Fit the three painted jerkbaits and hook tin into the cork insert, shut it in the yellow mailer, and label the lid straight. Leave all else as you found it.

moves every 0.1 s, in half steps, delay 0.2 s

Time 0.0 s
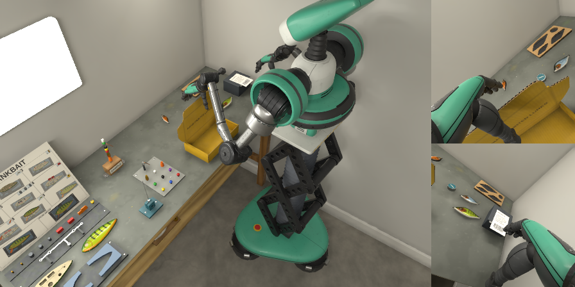C547 R555755617500600501426499567096t515488623i521606624m504606625r487607622l472604602e639750569 L469753562500600500574501432096t515512623i521394624m504394625r487393622l472396602e509746474

hold
R491504493501502502500 L500492500
R478514483503506503500 L498482501
R459522459503508503500 L493470499
R436526427503506503500 L488458497
R422516405 L481450495
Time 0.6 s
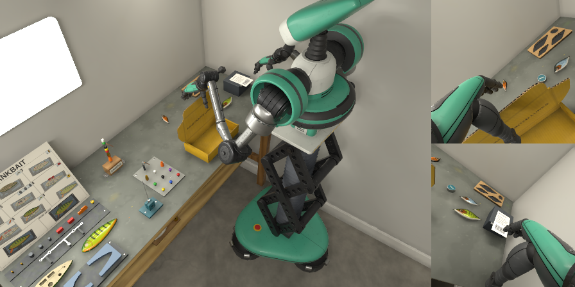C547 R553757615499600502427498568096t515488623i521606624m504606625r487607622l472604602e638751567 L469751562500600501574501432096t515512623i521394624m504394625r487393622l472396602e509746475

R420500393e447510499 L472446495
R421486390500496500500e438506522 L468450496
R427478394498494501500e428504531 L470458495
R440476410496494502500e430500534 L474468496
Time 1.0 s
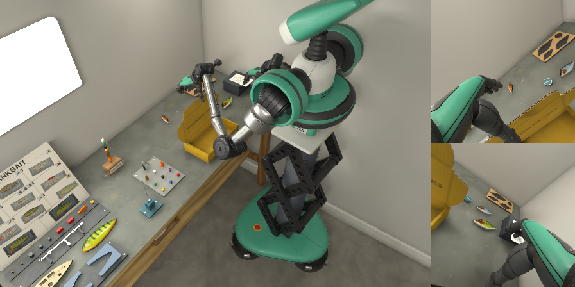C547 R535760593498600504429496570096t515488623i521606624m504606625r487607622l472604602e630753563 L464739561500600501574501432096t515512623i521394624m504394625r487393622l472396602e504743479

R457478434497494499500e440498521 L481476495
R475484461 L486484497
hold
hold
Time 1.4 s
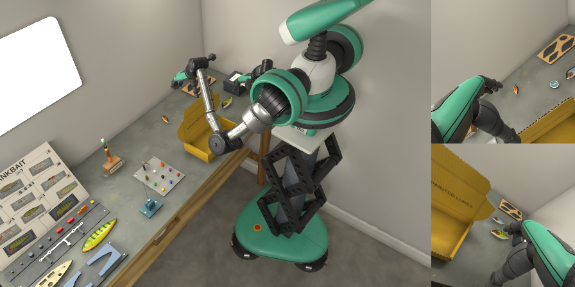C547 R524756578498600503427496568096t515488623i521606624m504606625r487607622l472604602e615753569 L459734560500600500574500432096t515512623i521394624m504394625r487393622l472396602e499739482

hold
R500500500
B500501503
B500502510
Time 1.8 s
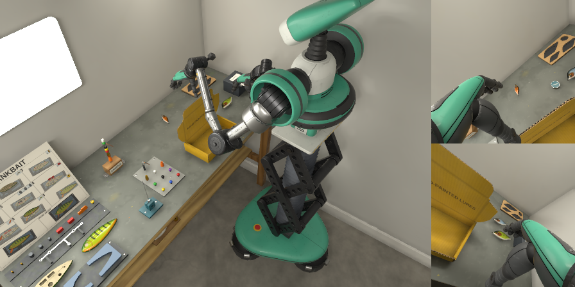C547 R523755575498600502426497567096t515488623i521606624m504606625r487607622l472604602e613753569 L458733560500600500574501432096t515512623i521394624m504394625r487393622l472396602e499739482

B501504519
B501506529
B502508539
B502510548
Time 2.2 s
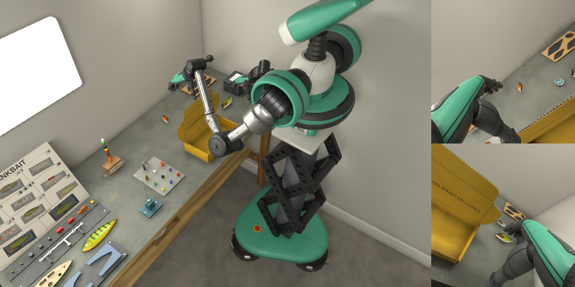C547 R520755572498600502423497564096t515488623i521606624m504606625r487607622l472604602e611753569 L456733554500600500576501435096t515512623i521394624m504394625r487393622l472396602e499739479

B502511556
B502513563
L502498499 B502514569
B502515574
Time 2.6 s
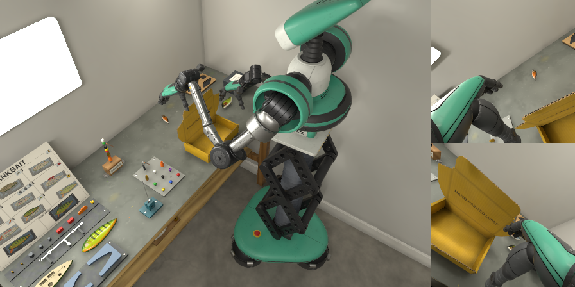C547 R509755561498600502416497554096t515488623i521606624m504606625r487607622l472604602e599753570 L448733535500600500584500446096t515512623i521394624m504394625r487393622l472396602e501739465

B502516578
B502517580
B502517581
B502516581
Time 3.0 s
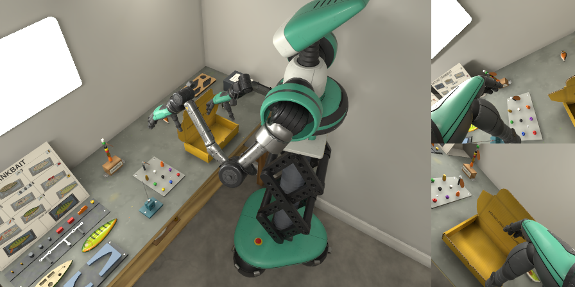C547 R494755536497600501405497531096t515488623i521606624m504606625r487607622l472604602e582753568 L441733496500600500595501468096t515512623i521394624m504394625r487393622l472396602e509739444

B502516580
B503516577
B503515573
B502514569
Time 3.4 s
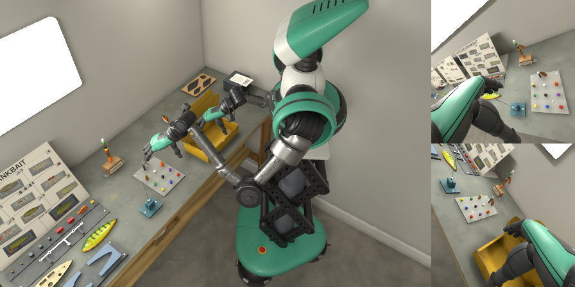C547 R486755509497600501400497508096t515488623i521606624m504606625r487607622l472604602e563753561 L444733458499600500600501492096t515512623i521394624m504394625r487393622l472396602e522739423

B502513563
B502511555
B501509546
B501508538
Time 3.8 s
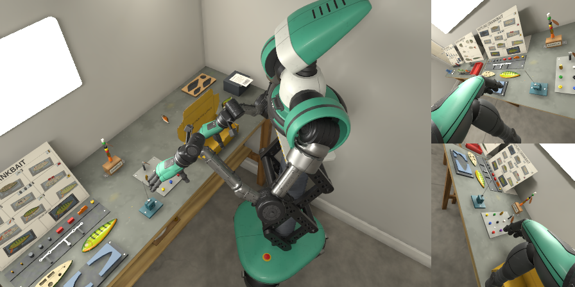C547 R484755486497600500401497488096t515488623i521606624m504606625r487607622l472604602e549753551 L453733427499600500599501512096t515512623i521394624m504394625r487393622l472396602e537739408

B501506529
B501504519
B501502509
hold
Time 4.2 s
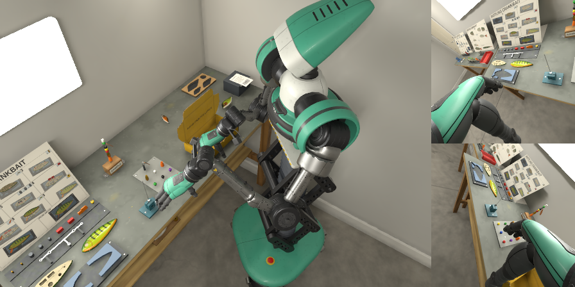C547 R485755474497600500403497477096t515488623i521606624m504606625r487607622l472604602e542753545 L461733412499600500598501522096t515512623i521394624m504394625r487393622l472396602e547739401

hold
hold
hold
hold
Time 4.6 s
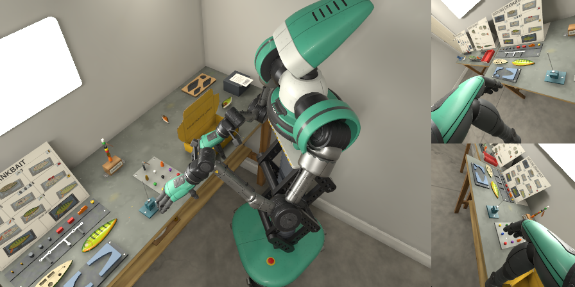C547 R485755473497600500403497477096t515488623i521606624m504606625r487607622l472604602e541753544 L461733411499600500597501523096t515512623i521394624m504394625r487393622l472396602e549739400

hold
hold
hold
Ri499500500m500496500
Ri498500500m500476497r500484501l500495502
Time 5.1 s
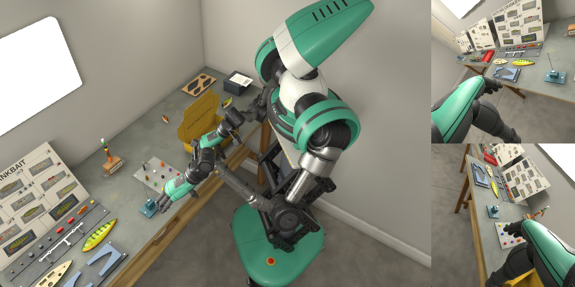C547 R485755473497600500403497477096t515488623i521606624m504606625r487607622l472604602e541753544 L461733411499600500597501523096t515512623i521394624m504394625r487393622l472396602e548739400

Ri496500500m501449480r500456492l502471507
Ri495500500m502444456r502437465l506442492
Rm502464456r503451448l507441464
Rm501487472r502477456l505465455
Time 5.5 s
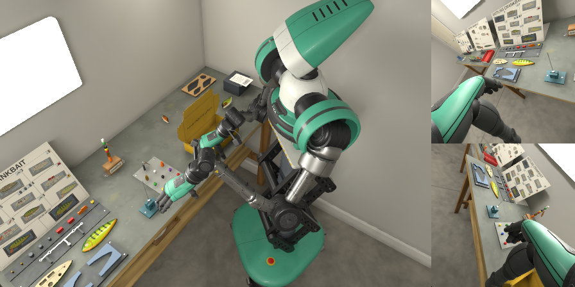C547 R485755473497600500403497477084t515488623i518605624m505568615r487576619l473587608e541753544 L461733411499600500597501523096t515512623i521394624m504394625r487393622l472396602e548739400

Rm501497491l501491468
Rm500499495r500500495l500500488
R498498501t500501500i500498500r500501496l501500494
R488486512498492496500t500507501i500493501e475494517
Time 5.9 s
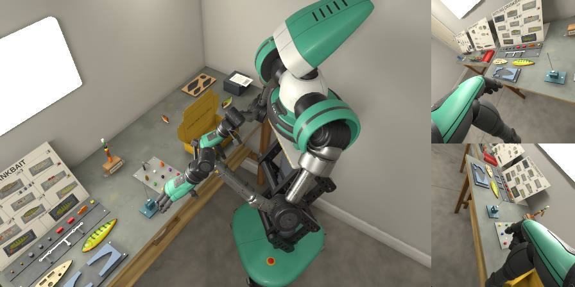C547 R485755473497600500403497477071t515488623i515604624m506544578r490540570l478539566e541753544 L461733411499600500597501523096t515512623i521394624m504394625r487393622l472396602e548739400

R473472524495484493500t500512501i500488500r500500497l500501497e456488530
R449462550493474488500t500514500i500492499e455484537
R428458572490468482500t500513495
R420458588489466479500t500512489i500494491
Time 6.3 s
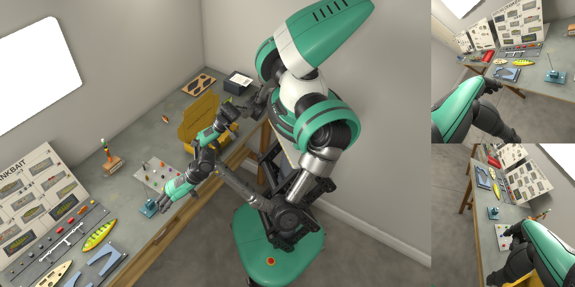C547 R481751476501600497405500469056t515497624i515592627m506544575r490540566l479539560e536752547 L461733411499600500597501523096t515512623i521394624m504394625r487393622l472396602e548739400

R422464598489466479500t500512484i500489484
R428470607490470481500t501511494i500490495m500500499l501500499e453468553
R434476611490474482500t499499500i499502499l501500500e451450588
R444482618493480483500t500501496i500499495e462436610
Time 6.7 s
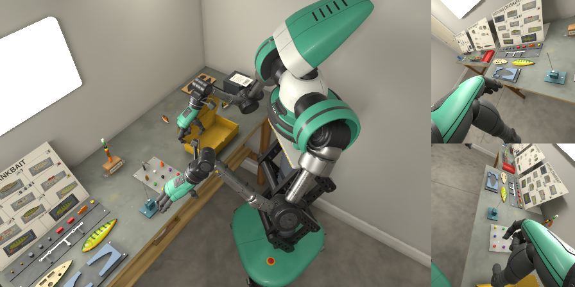C547 R465743496517598492416510446034t516513612i516581614m506544575r490540566l478539560e527748554 L461733411499600500597501523096t515512623i521394624m504394625r487393622l472396602e548739400

R452490623496486484500t500504497i501494496r500500499l500500499e478430607
R465498626498492486500t501515495i503483495m500500497r500500497l500500497e497444586
R477506625500498489500t500500497i500500496m500500501r500500501l500500501e513462562
R491516626503504492500t499500500i500499498m500499500r500501500l501500500e533464567
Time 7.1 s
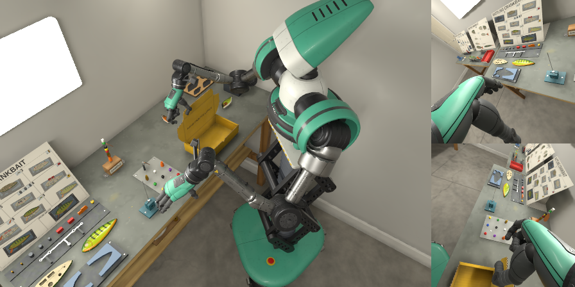C547 R455739518528596491426516435030t516516609i515578611m506544574r490540566l479539559e519735575 L461733411499600500597501523096t515512623i521394624m504394625r487393622l472396602e549739400

R501522626506510493500t500493498i499507497m500500502r500500502l500500502e546466567
R516530624507518497500t500496499i500504498e559482553
R526536622509524501500i500504498r500500501e572500537
R537542617512528502500t500498500e584512523
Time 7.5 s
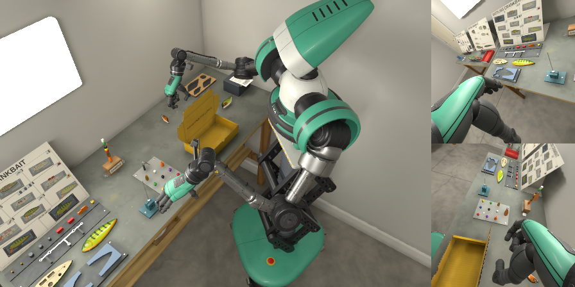C547 R453743549534593491424522439026t516518608i516575609m506543574r490540566l479539559e525727589 L461733411499600500597501523096t515512623i521394624m504394625r487393622l472396602e549739400

R547548610512534503500
R555554603513538505500
R562558600514542507500
R569560595515544509500
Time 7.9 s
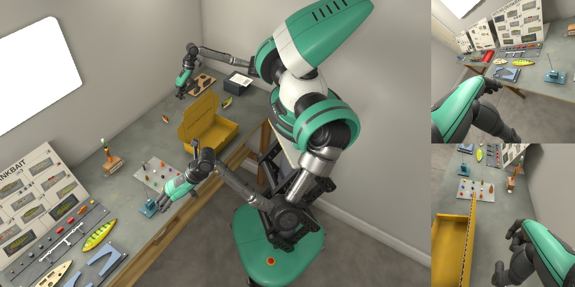C547 R461752573530595490412523459030t516516607i516578607m506544574r490540566l478539560e542729594 L461733411499600500597501523096t515512623i521394624m504394625r487393622l472396602e548739400

R573562591515546509500
R577566584515550509500
R581570578515552511500
R584574571514552513500
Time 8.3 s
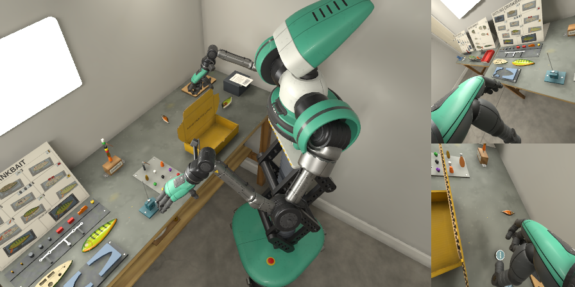C547 R475765594520598491402519492030t516516607i516578607m506544574r490540566l478539560e565735589 L461733411499600500597501523096t515512623i521394624m504394625r487393622l472396602e548739400

R587576565514554513500e590512416
R583578558514552512500e589486438
R578580551512550512500e575480446
R561570535509538511500e546494445
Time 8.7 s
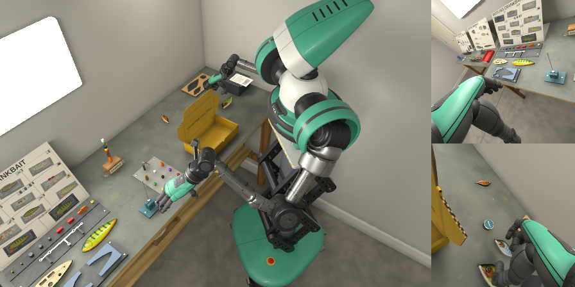C547 R492781610508600495406509532030t516516607i516578607m506544574r490540566l478539560e586739573 L461733411499600500597501523096t515512623i521394624m504394625r487393622l472396602e548739400

R540558518506526508500e524502459
R518536507504514505500e511500480
hold
R501504497
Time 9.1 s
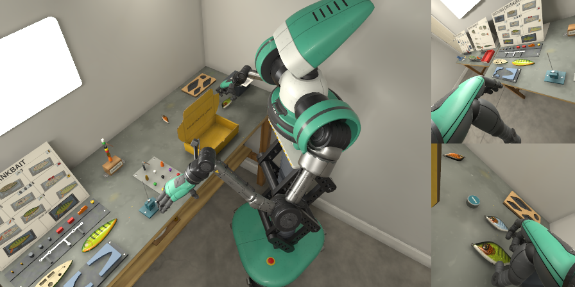C547 R503794617500600499416500554030t516516607i516578607m506544574r490540566l478539560e597736564 L461733411499600500597501523096t515512623i521394624m504394625r487393622l472396602e548739400

hold
hold
hold
hold
R498506501500498500500
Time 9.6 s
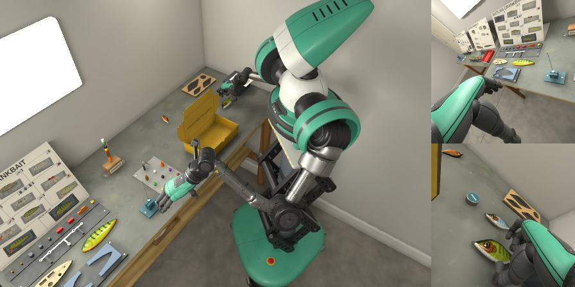C547 R504795617500600500416500555030t516516607i516578607m506544574r490540566l478539560e598736563 L461733411499600500597501523096t515512623i521394624m504394625r487393622l472396602e548739400

R500510500
R500510500500496500500
R500510500500496500500
R500510500500496500500
R500512500
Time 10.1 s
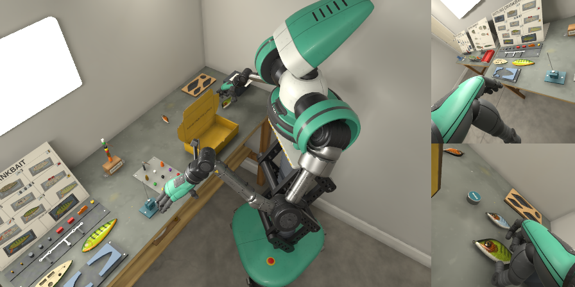C547 R504797617500600500415500553030t516516607i516578607m506544574r490540566l478539560e597736563 L461733411499600500597501523096t515512623i521394624m504394625r487393622l472396602e548739400

R500512500500498500500
R500510500500498500500
R500510500500498500500
R500510500500498500500
